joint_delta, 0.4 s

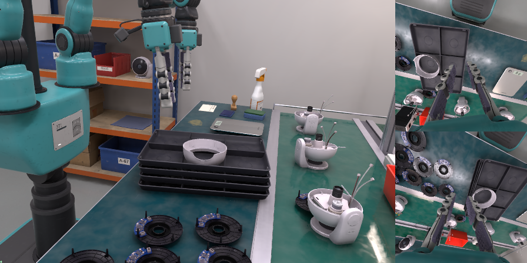R joints 13 19 114 4 82 -22, 571 -284 292, 15 4 -99, -15 99 1, 29. L joints -17 19 119 2 87 43, 523 21 261, 4 -5 -100, -45 89 -6, 29. Torso joints 147. Camera 805 -972 477, -21 91 -34, 97 25 5

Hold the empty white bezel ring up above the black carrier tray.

R508603540543440416493 L429623542504467778493
